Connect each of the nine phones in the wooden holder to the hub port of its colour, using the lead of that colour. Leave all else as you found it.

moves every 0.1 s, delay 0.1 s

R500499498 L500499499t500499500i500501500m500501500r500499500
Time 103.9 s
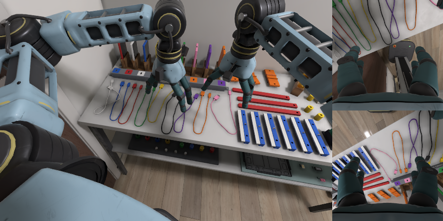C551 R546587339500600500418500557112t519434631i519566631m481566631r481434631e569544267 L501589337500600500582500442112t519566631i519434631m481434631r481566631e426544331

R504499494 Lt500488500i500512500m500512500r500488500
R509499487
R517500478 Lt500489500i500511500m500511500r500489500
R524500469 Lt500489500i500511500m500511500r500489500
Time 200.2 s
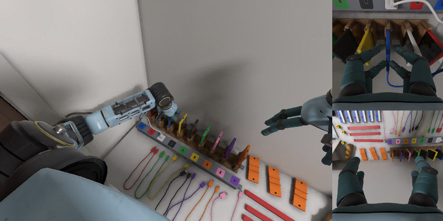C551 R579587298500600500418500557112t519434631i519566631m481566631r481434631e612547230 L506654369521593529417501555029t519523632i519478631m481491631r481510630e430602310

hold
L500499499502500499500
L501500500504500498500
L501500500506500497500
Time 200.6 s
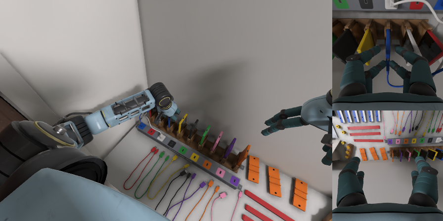C551 R579587298500600500418500557112t519434631i519566631m481566631r481434631e612547230 L506655369521593531417501555029t519523632i519478631m481491631r481510630e429602310

L501501500506500496500
L501500499505500497500
L500500499504500498500
L500500499
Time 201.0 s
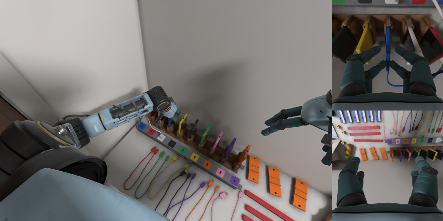C551 R579587298500600500418500557112t519434631i519566631m481566631r481434631e612547230 L506655370525590537417500555029t519523632i519478631m481491631r481510630e428602309

L500500500501500499500
hold
hold
hold
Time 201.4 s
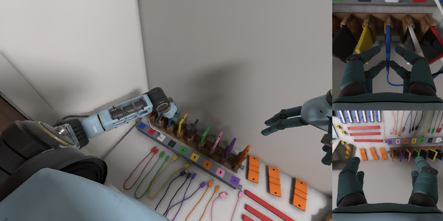C551 R579587298500600500418500557112t519434631i519566631m481566631r481434631e612547230 L506655370525589537417500555029t519523632i519478631m481491631r481510630e427602308

hold
L499500499503500498500
L499501498507500496500
L499501498510500494500
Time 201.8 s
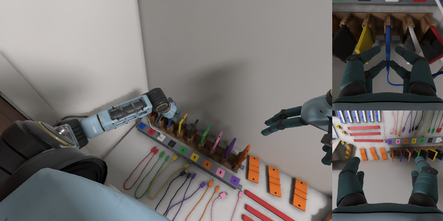C551 R579587298500600500418500557112t519434631i519566631m481566631r481434631e612547230 L506655370527587540417500555029t519523632i519478631m481491631r481510630e426602307

L499501497511500493500
L499502498511500493500
L499502498510500493500
L500502498507500495500
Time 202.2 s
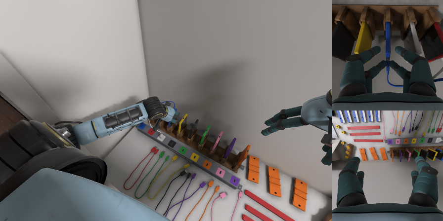C551 R579587298500600500418500557112t519434631i519566631m481566631r481434631e612547230 L506656370534579551417500555029t519523632i519478631m481491631r481510630e422603303

L500502498
L500502499502500499500
L500501499
hold
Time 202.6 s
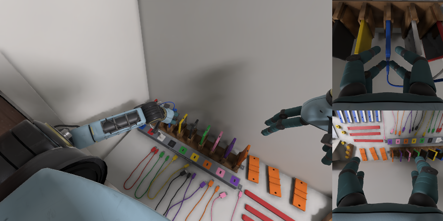C551 R579587298500600500418500557112t519434631i519566631m481566631r481434631e612547231 L506656370536576554417500555029t519523632i519478631m481491631r481510630e421604301

hold
hold
L500501499
L499502499
L499503498
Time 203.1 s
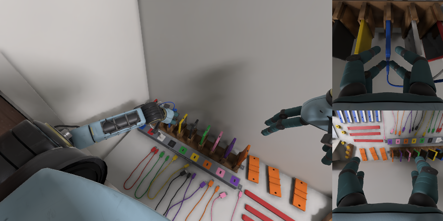C551 R579587298500600500418500557112t519434631i519566631m481566631r481434631e612547231 L506656370536576554417500555029t519523632i519478631m481491631r481510630e421604301

L499503498
L499503498
L499503498
hold
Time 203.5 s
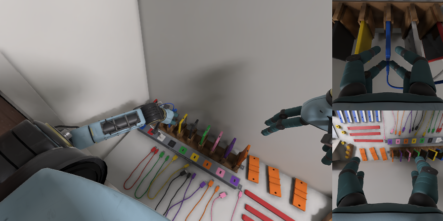C551 R579587298500600500418500557112t519434631i519566631m481566631r481434631e612547231 L506657369536576554417500555029t519523632i519478631m481491631r481510630e420604301

hold
hold
hold
L500504499
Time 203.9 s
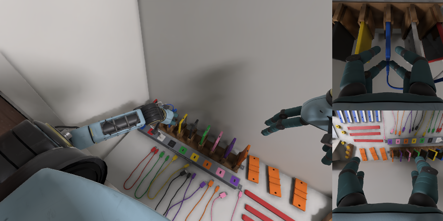C551 R579587298500600500418500557112t519434631i519566631m481566631r481434631e612547231 L506657369536576554417500555029t519523632i519478631m481491631r481510630e420604301

L500506499
L500507499
L500508500
L501508500
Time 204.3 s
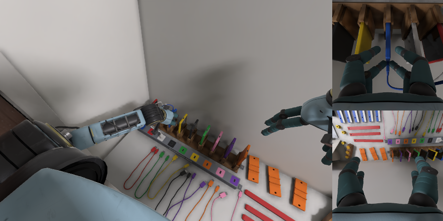C551 R579587298500600500418500557112t519434631i519566631m481566631r481434631e612547231 L506658370537575555417500555029t519523632i519478631m481492630r481510630e421604301

hold
L500505500
L499502499
hold
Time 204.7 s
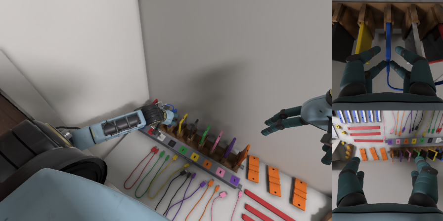C551 R579587299500600500418500558112t519434631i519566631m481566631r481434631e612547232 L506658370537575555417500555029t519523632i519478631m481492630r481510630e421604301

L499502499
hold
hold
L500502499m500495499r500506499
